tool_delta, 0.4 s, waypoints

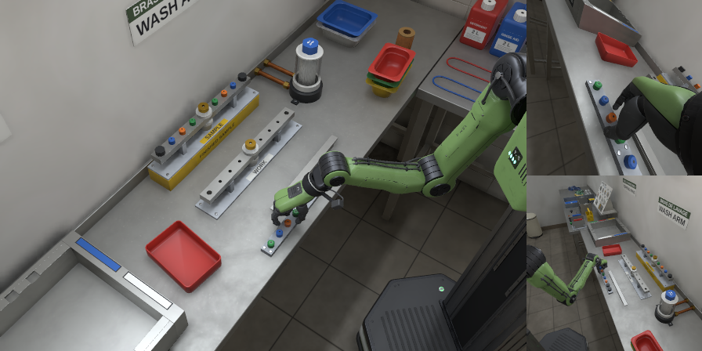R 82 1152 752, 0 100 0, -99 0 -11, 24, tips 15 19 124, 15 74 126, 6 43 74, -10 40 66. Base. Camera 1183, 1 79 62, 100 -1 0

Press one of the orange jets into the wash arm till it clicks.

R499501499500500500496t500505500i500495500m500500500r500500500 B500500500
